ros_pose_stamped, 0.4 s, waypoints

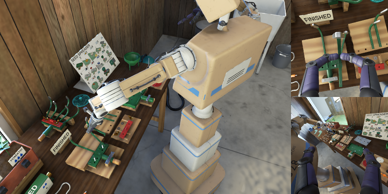R 338 -123 1351, 7 91 -40, 86 -26 -44, 126, tips 0 -74 146, 0 74 147. L 272 604 980, 37 15 -92, 38 -93 0, 2, tips 0 9 131, 0 -9 131. Base. Camera -494 821 1955, 56 -43 -71, -61 -79 -1
right_pose: {position: {x: 0.3383, y: -0.1230, z: 1.3512}, orientation: {x: -0.736, y: -0.401, z: -0.298, w: 0.458}}
right_gripper: {position: 0.1261}
right_thumb: {thumb_x: 0.0000, thumb_y: -0.0744, thumb_z: 0.1461}
right_index: {index_x: 0.0000, index_y: 0.0736, index_z: 0.1467}
left_pose: {position: {x: 0.2715, y: 0.6044, z: 0.9802}, orientation: {x: -0.960, y: -0.189, z: -0.201, w: 0.038}}
left_gripper: {position: 0.0019}
left_thumb: {thumb_x: 0.0000, thumb_y: 0.0095, thumb_z: 0.1305}
left_index: {index_x: 0.0000, index_y: -0.0091, index_z: 0.1312}
base: {forward: 0.0000, left: 0.0000, turn_left: 0.000}

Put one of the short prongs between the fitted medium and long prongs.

right_pose: {position: {x: 0.3389, y: -0.1228, z: 1.3511}, orientation: {x: -0.736, y: -0.401, z: -0.298, w: 0.458}}
left_pose: {position: {x: 0.2411, y: 0.6325, z: 0.9218}, orientation: {x: -0.964, y: -0.172, z: -0.200, w: 0.033}}
left_gripper: {position: 0.0000}
left_thumb: {thumb_x: 0.0000, thumb_y: -0.0071, thumb_z: 0.1175}
left_index: {index_x: 0.0000, index_y: 0.0169, index_z: 0.1112}
